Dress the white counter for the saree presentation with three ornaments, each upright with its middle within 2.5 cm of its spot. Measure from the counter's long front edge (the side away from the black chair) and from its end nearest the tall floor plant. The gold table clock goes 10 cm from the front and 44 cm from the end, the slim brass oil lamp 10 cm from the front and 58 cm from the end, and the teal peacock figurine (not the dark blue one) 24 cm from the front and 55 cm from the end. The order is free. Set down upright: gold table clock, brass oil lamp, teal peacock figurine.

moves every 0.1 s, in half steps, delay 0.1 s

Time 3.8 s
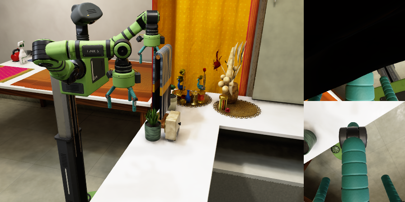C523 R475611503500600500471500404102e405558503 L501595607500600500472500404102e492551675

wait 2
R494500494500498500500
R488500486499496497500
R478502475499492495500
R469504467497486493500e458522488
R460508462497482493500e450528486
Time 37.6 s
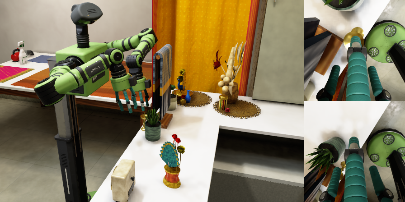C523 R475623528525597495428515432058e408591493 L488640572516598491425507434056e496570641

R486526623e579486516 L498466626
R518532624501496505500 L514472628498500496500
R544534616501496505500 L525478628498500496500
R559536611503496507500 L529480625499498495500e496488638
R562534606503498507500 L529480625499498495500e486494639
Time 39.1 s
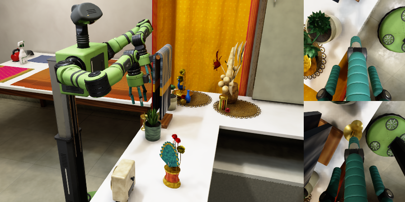C523 R487635572517598498430511429058e449590510 L497627631525596488426511433056e490566707

hold
R508516484
R515534467
R519552460
R520558468 L501500498
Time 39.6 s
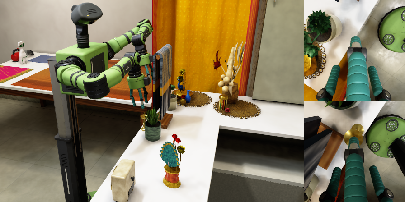C523 R488638569517598498431510429058e447592509 L497627631525596488426511433056e490566707

R516560482
R514558492
R510550499
R507542500
R504526500
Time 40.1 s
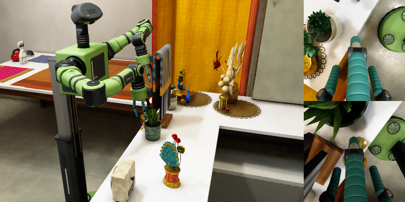C523 R492651565517598498430510429058e445599507 L497627631525596488426511433056e490566707

hold
hold
R500500500500500500462
hold
hold
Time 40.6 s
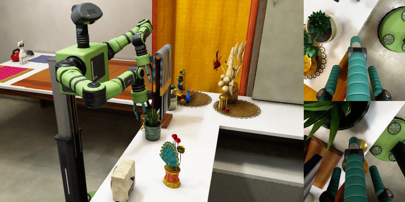C523 R492653565517598498431511429052e445601507 L497627631525596488426511433056e490566707

hold
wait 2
R500498500
R497486501
R495470501e499476497
R492460502
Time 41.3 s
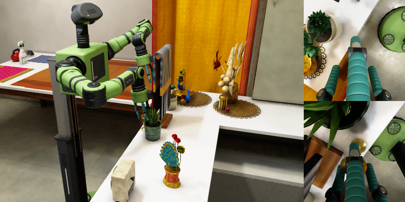C523 R492652565517598498431510429039e445600507 L497627631525596488426511433056e490566707

R492458502
R493470503
hold
hold
hold
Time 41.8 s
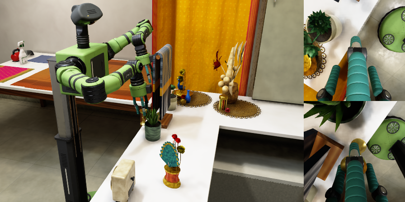C523 R491646566517598498430510429039e445596507 L497627631525596488426511433056e490566707

hold
R472490488500506500500
R445482471500512500500
R429478440501520498500
R430484411502526501500
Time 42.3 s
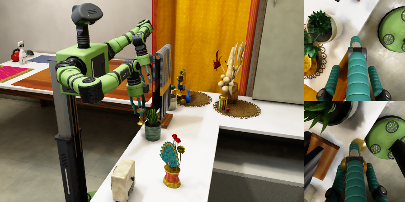C523 R485644563517598497428511432039e442595505 L497627631525596488426510433056e490566707

R443492386502528501500
R458498376502528501500
R480500371500528500500
R499502371499530502500 L502500501
R515504371499528502500e434498490
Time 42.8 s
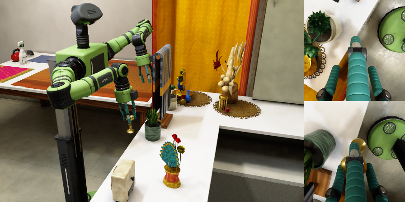C523 R476642538517598495415512449039e417596494 L497627631525596488426511433056e490566707

R522506371500528500500
R528504370498528499500
R528506370498528499500
R527506371500528500500
R526508373500526500500
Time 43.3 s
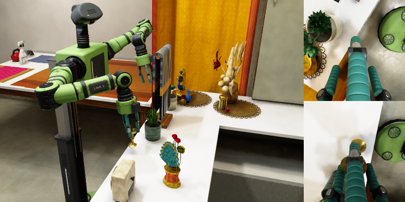C523 R481644509515599492406511468039e406596493 L497627631525596488426511433056e490566707

R525514382498522499500
R522522394498518499500
R520532414
R514540431
R512538458
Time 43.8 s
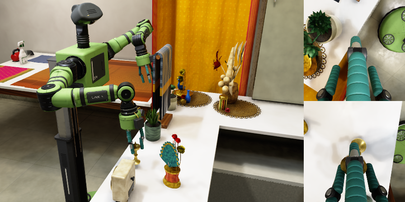C523 R485648485513599490402511482039e408597493 L497627631525596488426511433056e490566707

R505530480498500499521
R503518495
hold
hold
hold
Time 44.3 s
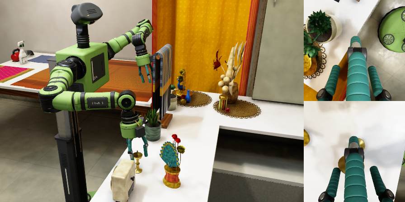C523 R486653481514599490402512482060e409599493 L497627631525596488426511433056e490566707

hold
R499496502
R496482502
R495462504
R491444506
R484432511502500501500e491476499 Le501500498
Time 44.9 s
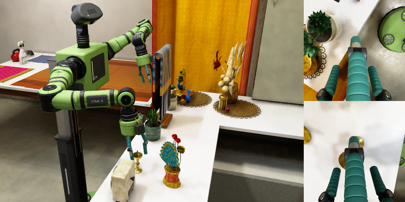C523 R486650482514599490402512482060e408598493 L497627631525596488426511433056e490566707

R462432524506500509500
R436440536510500515500
R414452548513500522500
R402460553515500525500
R405468552515500525500
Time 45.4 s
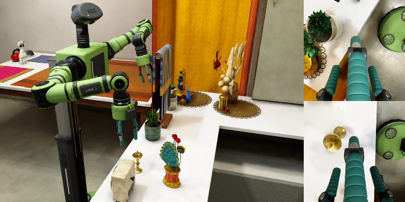C523 R474636489505600495402504482060e404594493 L497627631525596488426511433056e490566707

R417474543514500523500
R447484529510500515500
hold
hold
hold
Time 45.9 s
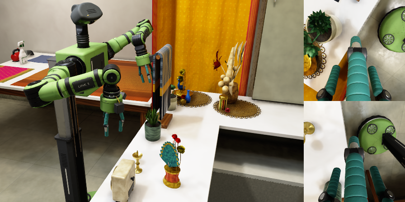C523 R461632496493600502402494482060e397594493 L497627631525596488426511433056e490566707

R500500500
hold
hold
hold
hold
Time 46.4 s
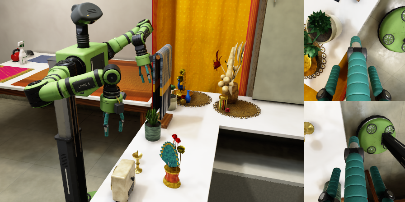C523 R461632496493600502402493482060e398594493 L497627631525596488426511433056e490566707

hold
hold
hold
hold
hold
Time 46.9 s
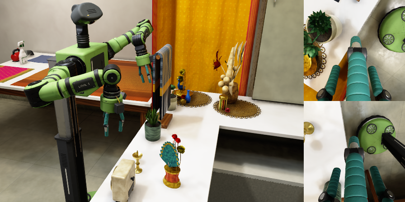C523 R461632496493600502402493482060e398594493 L497627631525596488426511433056e490566707

done
